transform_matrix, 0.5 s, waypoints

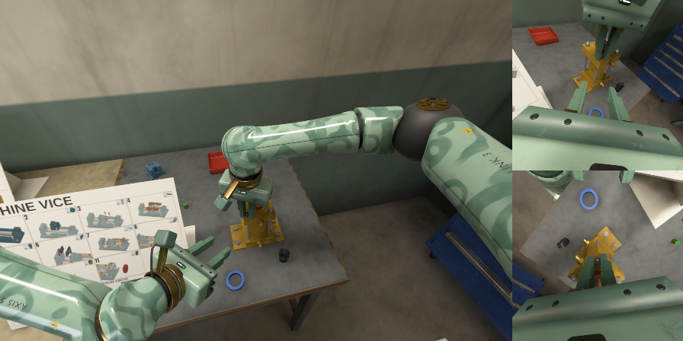R 449 -68 165, 0 1 -100, 49 87 1, 12. L 366 15 174, 62 -62 -49, -70 -71 0, 36. Base. Head -13 44. Camera 127 -18 621, 71 -16 -69, -22 -98 0
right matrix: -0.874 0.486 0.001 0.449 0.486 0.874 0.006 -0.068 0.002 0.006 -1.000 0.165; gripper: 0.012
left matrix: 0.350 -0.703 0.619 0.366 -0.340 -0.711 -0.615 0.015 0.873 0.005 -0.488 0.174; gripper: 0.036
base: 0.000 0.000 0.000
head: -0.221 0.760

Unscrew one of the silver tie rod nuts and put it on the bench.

right matrix: -0.968 -0.249 -0.012 0.449 -0.249 0.968 0.006 -0.067 0.011 0.008 -1.000 0.164; gripper: 0.007
left matrix: 0.350 -0.703 0.619 0.366 -0.341 -0.711 -0.615 0.015 0.873 0.005 -0.488 0.174
